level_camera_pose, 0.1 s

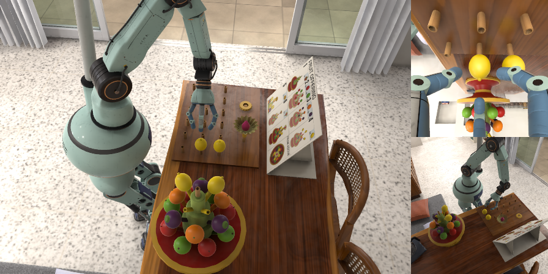R -9 1102 965, -4 76 -64, 84 -32 -44, 58, tips 0 -37 146, 32 19 146, -32 18 146. Base. Camera 1997, 0 77 64, 100 -1 0
R498776491496576436584468456058t500500500i500500500m500500500 B500500500

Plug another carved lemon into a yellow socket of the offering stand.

R498777490496577436584468456057
